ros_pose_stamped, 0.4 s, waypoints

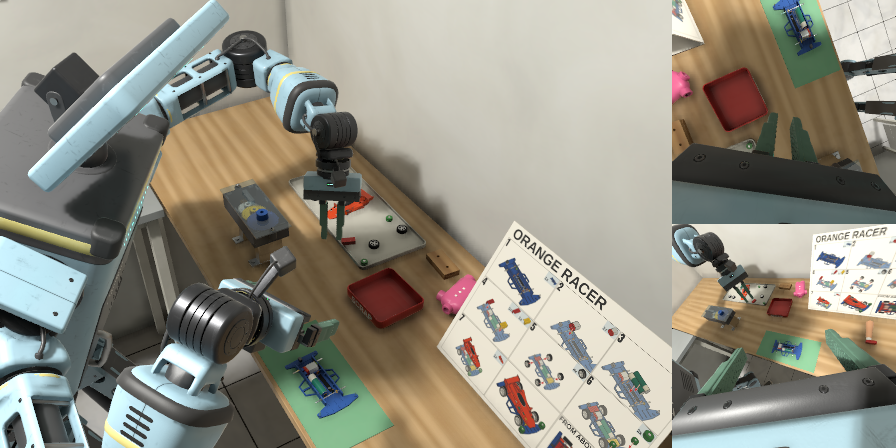R 434 -228 373, 35 71 -61, 85 -51 -10, 110. L 473 179 174, -3 -36 -93, -100 8 0, 19. Base. Camera 517 -883 1039, -3 78 -62, 100 2 -2
right_pose: {position: {x: 0.4345, y: -0.2281, z: 0.3729}, orientation: {x: -0.791, y: -0.423, z: -0.360, w: 0.255}}
right_gripper: {position: 0.1100}
left_pose: {position: {x: 0.4731, y: 0.1794, z: 0.1738}, orientation: {x: 0.666, y: -0.723, z: 0.122, w: 0.135}}
left_gripper: {position: 0.0190}
base: {forward: 0.0000, left: 0.0000, turn_left: 0.000}

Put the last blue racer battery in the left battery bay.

right_pose: {position: {x: 0.4346, y: -0.2281, z: 0.3729}, orientation: {x: -0.791, y: -0.423, z: -0.360, w: 0.255}}
left_pose: {position: {x: 0.4898, y: 0.3300, z: 0.1653}, orientation: {x: 0.501, y: -0.856, z: 0.059, w: 0.113}}
